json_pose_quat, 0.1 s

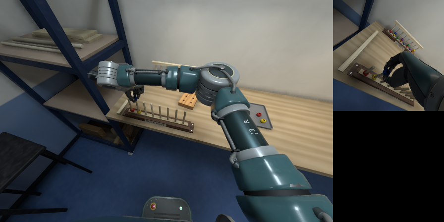R 545 186 1030, 2 -1 -100, 97 -24 2, 14, tips 15 31 124, 25 61 125, 6 59 125, -10 43 56, -22 42 51. Base. Camera 132 4 1419, 65 3 -76, 5 -100 0
{"arm": {"position": [0.545, 0.186, 1.030], "rotation": [0.011, 0.786, 0.618, 0.002], "gripper": 0.014, "thumb": [0.015, 0.031, 0.124], "index": [0.025, 0.061, 0.125], "middle": [0.006, 0.059, 0.125], "ring": [-0.010, 0.043, 0.056], "little": [-0.022, 0.042, 0.051]}, "base": [0.000, 0.000, 0.000]}

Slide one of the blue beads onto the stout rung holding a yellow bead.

{"arm": {"position": [0.545, 0.186, 1.014], "gripper": 0.000, "thumb": [0.017, 0.045, 0.120], "index": [0.023, 0.052, 0.123], "middle": [0.006, 0.054, 0.123], "little": [-0.022, 0.042, 0.050]}}
